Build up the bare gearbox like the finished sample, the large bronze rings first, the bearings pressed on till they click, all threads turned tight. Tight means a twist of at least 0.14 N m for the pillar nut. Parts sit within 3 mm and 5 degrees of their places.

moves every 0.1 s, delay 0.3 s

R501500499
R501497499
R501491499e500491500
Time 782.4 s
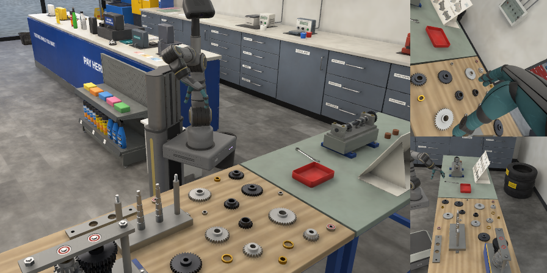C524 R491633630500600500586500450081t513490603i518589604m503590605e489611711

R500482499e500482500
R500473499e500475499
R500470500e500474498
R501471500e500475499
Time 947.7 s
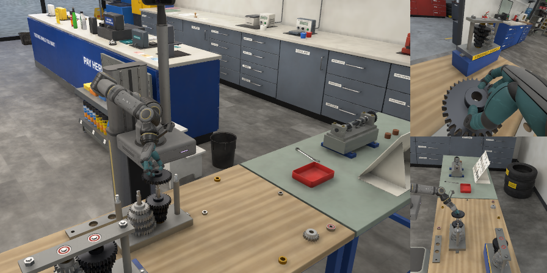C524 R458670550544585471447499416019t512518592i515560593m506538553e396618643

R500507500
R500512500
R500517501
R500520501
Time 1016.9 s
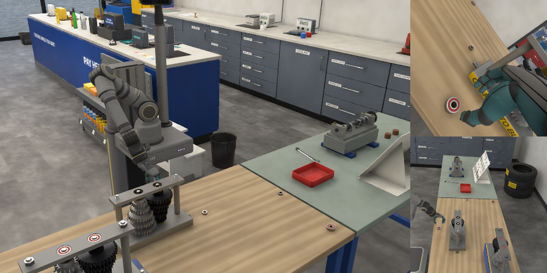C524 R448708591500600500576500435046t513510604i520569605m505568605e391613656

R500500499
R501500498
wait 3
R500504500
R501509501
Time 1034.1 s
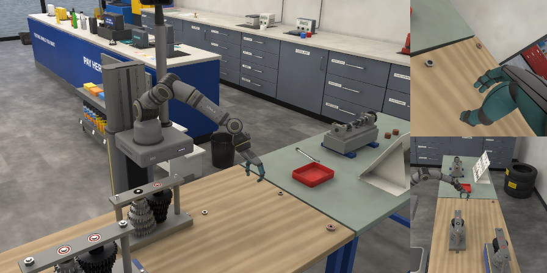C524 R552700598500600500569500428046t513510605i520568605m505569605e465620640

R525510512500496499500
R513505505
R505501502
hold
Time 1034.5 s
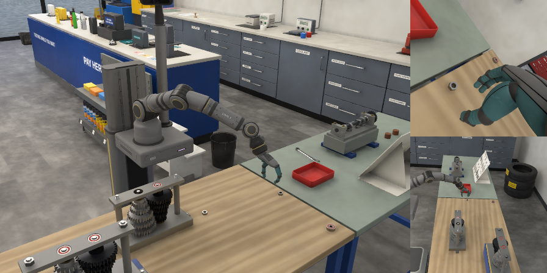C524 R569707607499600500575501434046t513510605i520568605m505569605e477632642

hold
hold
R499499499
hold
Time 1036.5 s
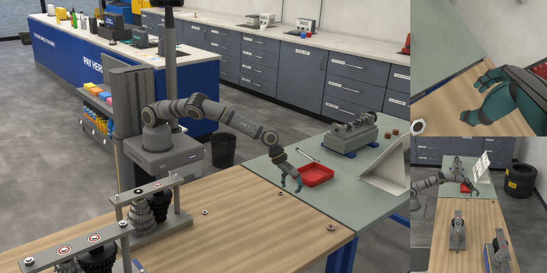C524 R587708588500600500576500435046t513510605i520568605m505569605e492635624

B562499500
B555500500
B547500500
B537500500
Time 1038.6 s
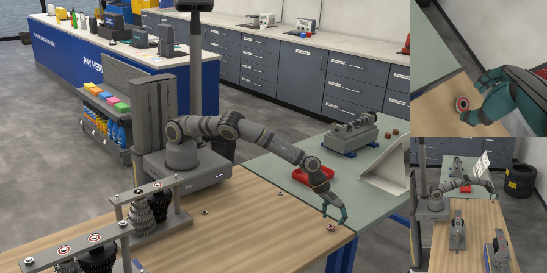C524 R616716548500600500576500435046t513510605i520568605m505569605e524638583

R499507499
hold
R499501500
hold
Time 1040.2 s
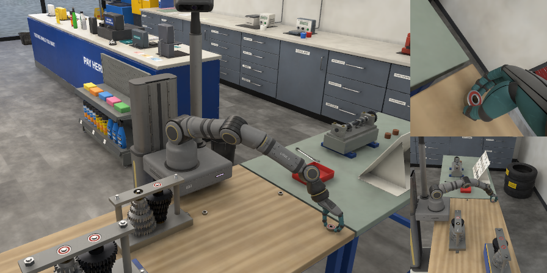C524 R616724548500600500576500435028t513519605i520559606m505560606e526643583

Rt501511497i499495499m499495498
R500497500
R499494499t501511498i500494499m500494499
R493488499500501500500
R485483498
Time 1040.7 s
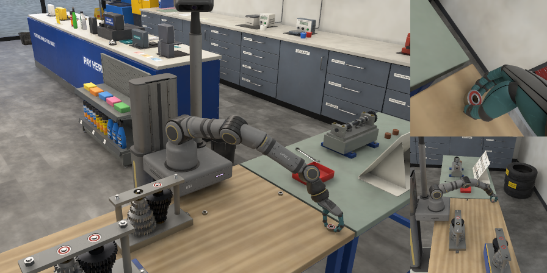C524 R616724548500600500576500435025t513521604i520559605m505560605e526643583

R472477497500503500500m500494498
R460474496500503500500
R449472495500505500500
R443471495500505501500e464451505
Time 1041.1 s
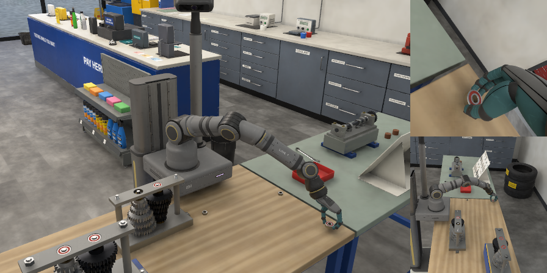C524 R613719548500600500575500434025t513521605i520558605m505559606e524639583

R441471495501505501500
R440471495501505501500
R441471495501505501500
R440471495500506501500
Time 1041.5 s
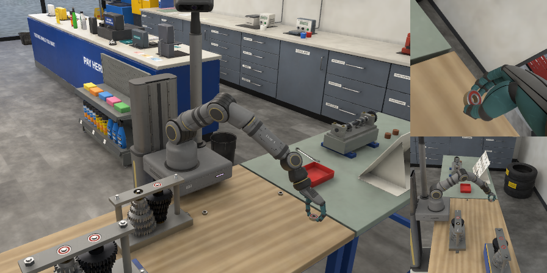C524 R595710546501600500572499430025t513521605i520558605m505559605e515621584

R440471495500505501500
R441471495500505501500
R441471495500505501500
R442472495501505501500
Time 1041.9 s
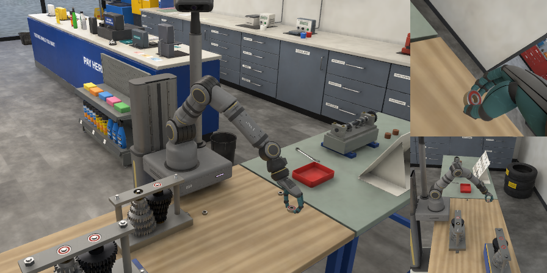C524 R574699544501600500567499426025t513521605i520558605m505559605e500607589

R443472495501505500500
R446474495501505500500
R450476496500505501500
R454479496500504502500
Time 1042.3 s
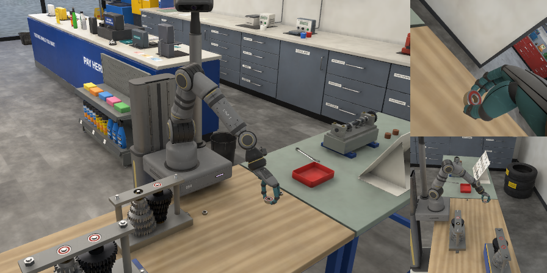C524 R553689543500600500562500422025t513521605i520558605m505559605e486597600

R457479496500503501500
R454476495501503500500
R448473495501504499500
R444471494500505500500
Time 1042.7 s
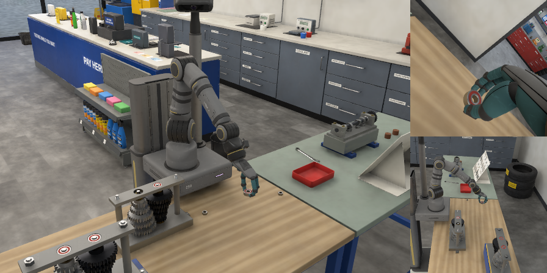C524 R535681541500600500557500418025t513521605i520558605m505559605e480593615

R443473493500505500500
R444478487500506501500
R446486479501506500500
R448495469501506501500
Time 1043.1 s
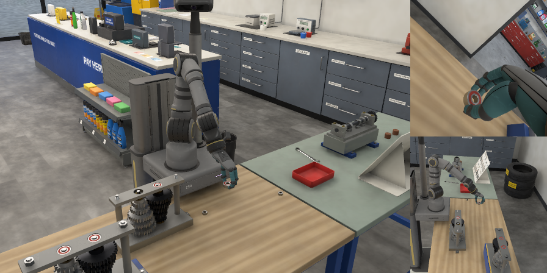C524 R517671540500600500553499415025t513521605i520558605m505559605e481593628

R451503462501506501500
R453508457500507501500
R455510455500507500500
R458510456499507500500
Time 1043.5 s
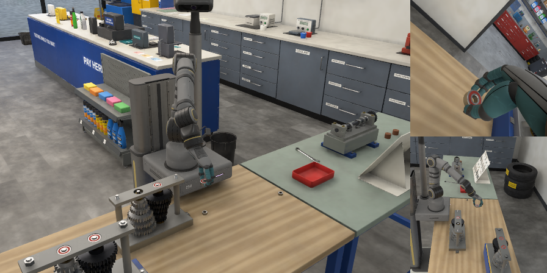C524 R498667532501600500547500412025t513521605i520558605m505559605e480593628

R462509460499506500500
R471507469499504501500
R480505479500503501500
R490503489
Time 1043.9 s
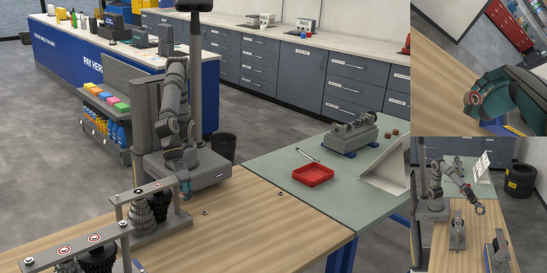C524 R482670516501600501539500408025t513521605i520558605m505559605e474593613

R496501495
hold
R500499499499500500500
hold
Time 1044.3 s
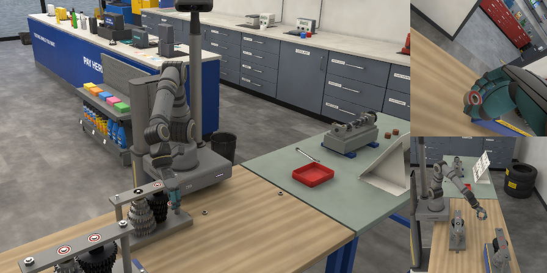C524 R475672509500600501536501407025t513521605i520558605m505559605e471595604

hold
R501500500
B493499500
B480497500
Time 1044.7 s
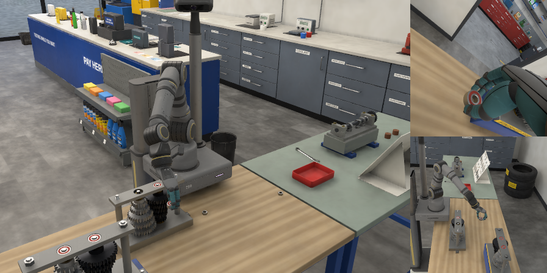C524 R474672509500600500536500407025t513521605i520558605m505559605e471595604

B465494500
B453492500
B445490500
B441490500
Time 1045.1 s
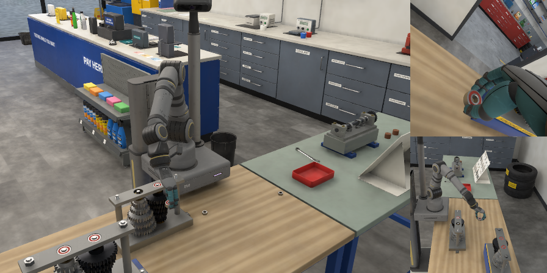C524 R471672512500600500536500407025t513521605i520558605m505559605e468595606

Rt502511497i499494498 B442490500
B449492500
B459493500
B473496501
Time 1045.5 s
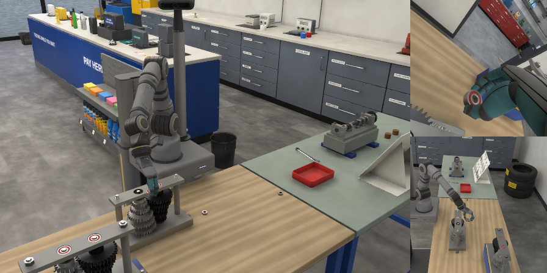C524 R454672529500600500536500407025t513521605i520558605m505559605e453595622

B488498501
hold
hold
hold
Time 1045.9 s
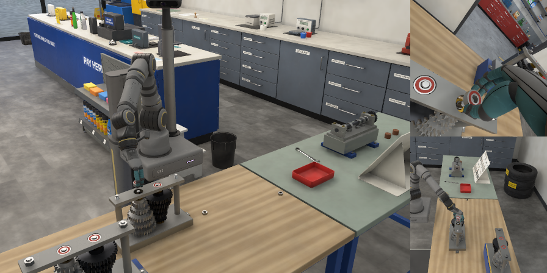C524 R443672540500600500536500407025t514521605i520558605m505559605e440595634

hold
hold
hold
R500501500
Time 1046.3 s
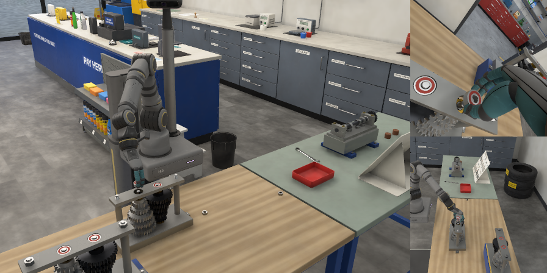C524 R443672540500600500536500407025t514521605i520558605m505559605e439595635

R500503501
R500506501
R500509501
R500510501
R500509500
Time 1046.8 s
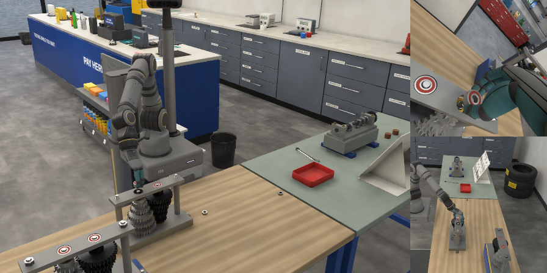C524 R443672540500600500536500407025t514521605i520558605m505559605e439595635

R500507498
R500505497
R500505497
R500505498
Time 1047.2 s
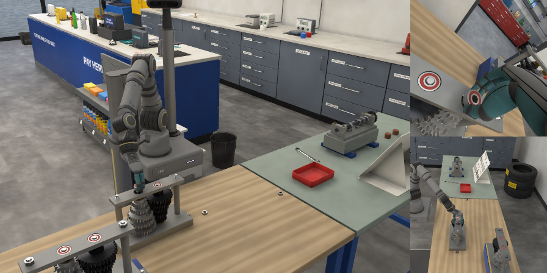C524 R443675540500600500536500407025t514521605i520558605m505559605e439595634

R500504499t500511498
hold
R500502500
hold
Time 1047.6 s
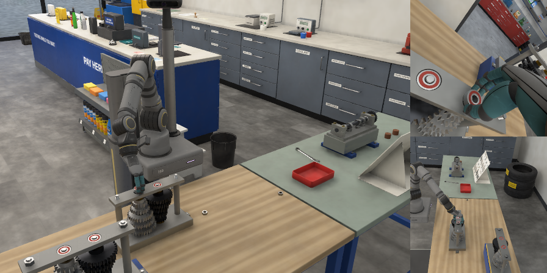C524 R443677539500600500536500407025t514521605i520558605m505558605e439596632

hold
R501502499
hold
hold
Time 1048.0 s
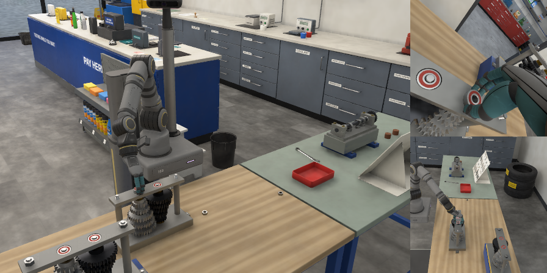C524 R443678539500600500536500407025t514521605i520558605m505558605e438596632

R500502500
hold
R499502500
hold
R500502499
hold
R501502499
hold
Rt499511497i499494499
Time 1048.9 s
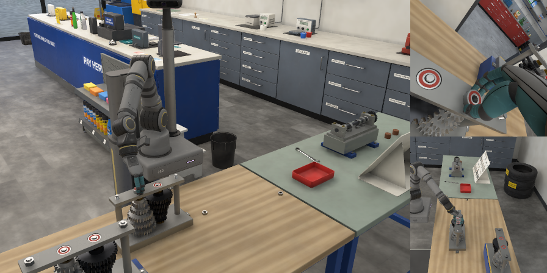C524 R443678539500600500536500407025t514521605i520558605m505558605e438596632

R500502500
hold
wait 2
Rt499505499i499497499m500498499
Rt500500501i500499500m500499500
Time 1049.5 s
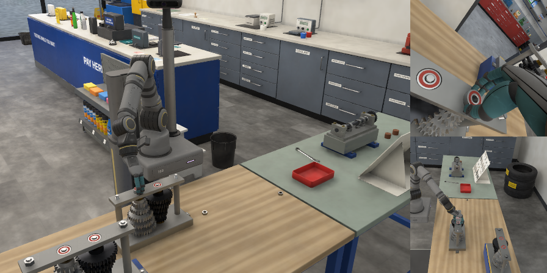C524 R443678540500600500536500407025t514521604i520558605m505559605e438596632

Rt500499500i500501500m500501500
Rt500498500i500502500m500501500
Rt500497500i500503500m500502500
Rt500496500i500503500m500503500
Rt499491500i500507500m500507500
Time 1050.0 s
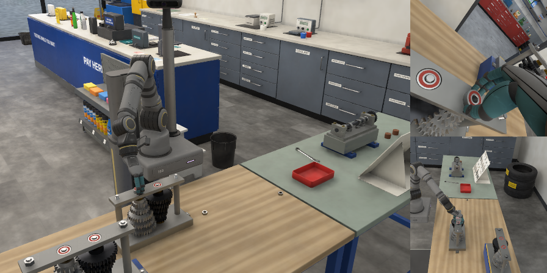C524 R443678539500600500536500407026t514520605i520559605m505560605e438596632

Rt499490500i500507500m500508500
Rt499490500i500507500m500508500
Rt499493500i500503500
R501499499t500499500i500499500
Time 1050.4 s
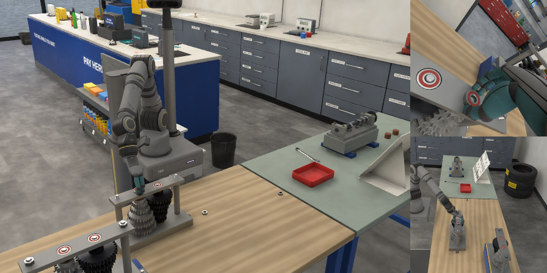C524 R443678539500600500536500407031t514518604i520562605m505563605e438596632

R501496500t500503500
R501492500t500508500i500495500m500496501
R500488500t500513500i500490500m500489500
R500487500t500512500i500488500m500488500
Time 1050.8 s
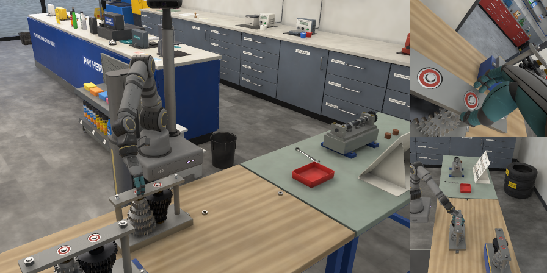C524 R443678540500600500536500407046t513509604i520568605m505568605e438596632

R500486500t500511500i500488500m500488500
R500487500t500503499i500498499m500498499
R500489499t501516495i499492498m500492497
R500493499t500502500i500497500m500496500
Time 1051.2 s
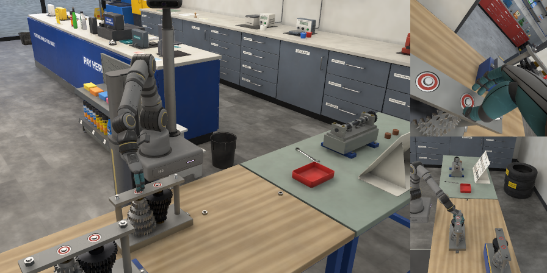C524 R443674540500600500536500407027t513520605i520559605m505561605e439595634

Ri500497501m500497501
Rt499496502m500498502
Rt501512496i499493498m500494498
Rt500500501i500499500m500498500
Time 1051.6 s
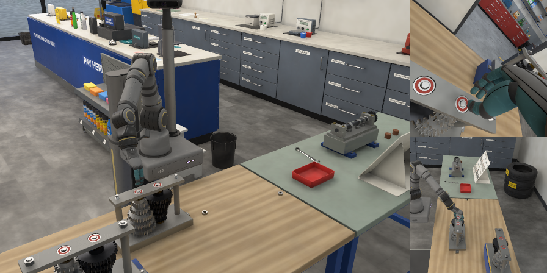C524 R443670540500600500536500407008t513531602i520551604m505553604e440595635

Ri500501500
Rm500502501
hold
Rt500499500
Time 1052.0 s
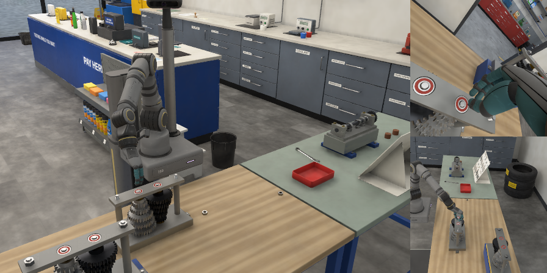C524 R443670540500600500536500407001t513534602i520547604m505549604e440595635

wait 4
R501501500
hold
hold
R501500499
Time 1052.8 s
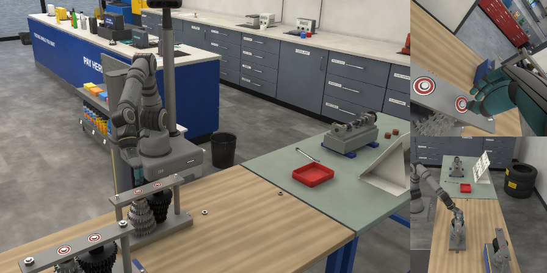C524 R443670540500600500536500407010t513528605i520551605m505551605e440595635

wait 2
R500503500
R500507500
R500513500
R501516499
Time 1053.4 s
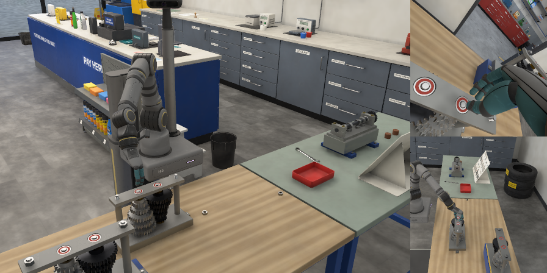C524 R443671540500600500536500407010t513528605i520551605m505551605e440595635

R501518499
R501518499
R500516500
R500513500
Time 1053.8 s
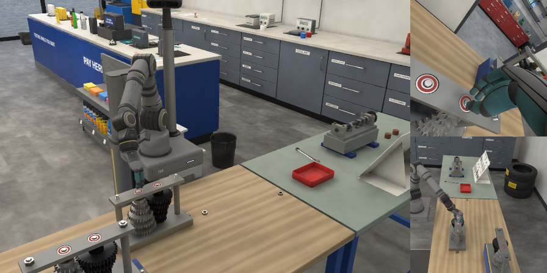C524 R443674540500600500536500407010t513528605i520551605m505551605e439595634

R500515500501500500500
R500517499
R500518499
R500519499
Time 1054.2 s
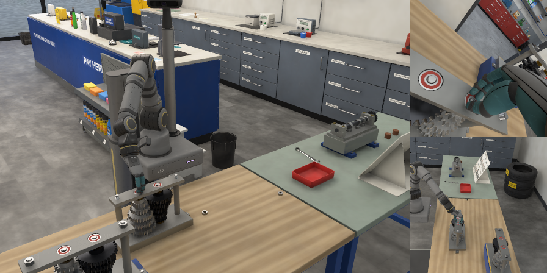C524 R444678540500600499536499407010t513528605i520551605m505551605e439596632

Rm500501501
hold
R500517499i500501501
R500514499
R500507499
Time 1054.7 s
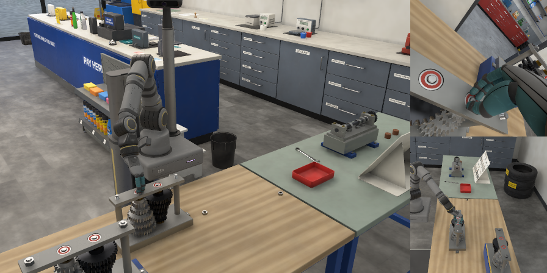C524 R444678540500600499536499407010t513528604i520551605m505551605e439596632

R500499500
R500490500
R500481500
R500478500
R500482499
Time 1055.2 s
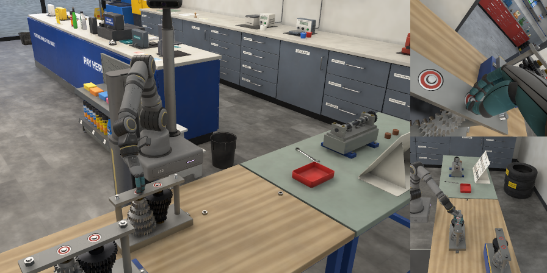C524 R444678540500600500536500407010t512527605i520550605m505551605e439596632

R500489499i500499500
hold
hold
hold
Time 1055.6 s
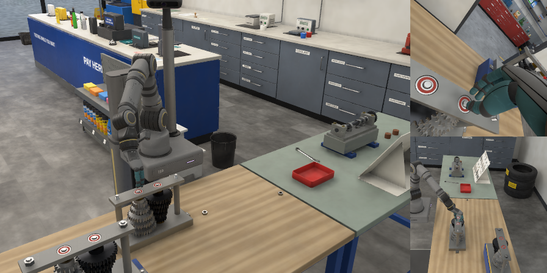C524 R443672540500600500536500407011t513528605i520551606m505551606e440595635

Ri500501500
Rt500496501i500506501m500497498
Rt500484502i499518502m499488487
Rt500471501i496530501m499483471
Rt500467498i496532498m499488463
Rt500475497i494522496m501497470
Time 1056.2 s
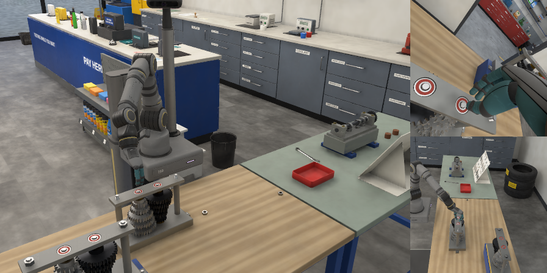C524 R444670540500600500536500407011t513527605i520552606m505551605e440595635

Rt500486497
hold
hold
R506500502500498500500
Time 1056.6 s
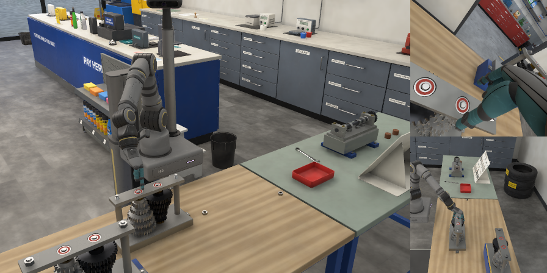C524 R444670540500600500536500407051t512496605i516584606m504535568e440595635

R514499506500496500500t500502501i499497501
R528498513500492500500t500507501i499492501
R540497518500489500500t501510497i500488496
R550497524500487500500t500511493i500488491
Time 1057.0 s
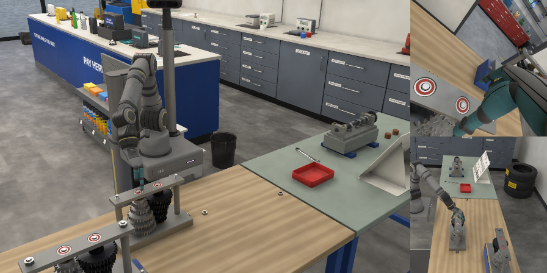C524 R444670540500600500537500407060t512490603i513589604m505537563e440595635

R556497526500485500500i500489486
R559497528500484500500i500491490
R560497528501483500500t496498492i501490495
R559501528501484500500t498496490i501491499
